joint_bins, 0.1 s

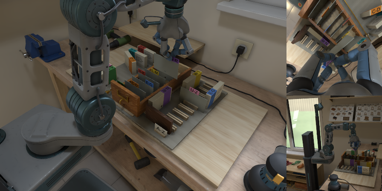R joints 55 -39 1 91 -12 82 5, 504 -213 237, 12 0 -99, 98 -16 12, 0, tips 0 -9 156, 21 0 124, 0 7 156, -21 0 124. Torso joints 576. Base. Camera -105 -494 604, 63 42 -65, 57 -82 2

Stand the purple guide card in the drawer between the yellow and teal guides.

125 131 135 122 111 127 145 0 128 128 128 128 128 128 128 128 128 128 128 128 128 128 128 128
